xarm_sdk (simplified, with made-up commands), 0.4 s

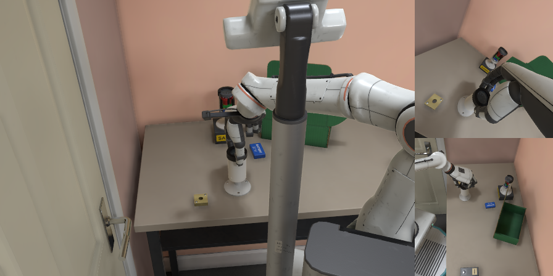R 327 372 136, 0 0 -100, 89 46 0, 51, tips 21 29 176, 33 102 178, 9 102 178, -14 61 79, -31 60 72. Base. Camera -612 58 854, 76 33 -56, 36 -93 -5
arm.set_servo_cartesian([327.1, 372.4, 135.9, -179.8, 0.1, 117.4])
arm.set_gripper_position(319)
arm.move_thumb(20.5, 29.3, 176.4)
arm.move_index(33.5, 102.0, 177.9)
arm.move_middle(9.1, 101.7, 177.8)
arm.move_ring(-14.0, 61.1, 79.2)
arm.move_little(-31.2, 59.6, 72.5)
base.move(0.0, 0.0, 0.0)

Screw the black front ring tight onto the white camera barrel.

arm.set_servo_cartesian([327.4, 372.5, 137.2, -180.1, 0.5, 78.5])
arm.set_gripper_position(226)
arm.move_thumb(24.0, 59.4, 169.6)
arm.move_index(31.7, 87.4, 174.7)
arm.move_middle(8.8, 88.0, 173.4)
arm.move_ring(-14.1, 61.5, 78.8)
arm.move_little(-30.6, 59.5, 72.5)
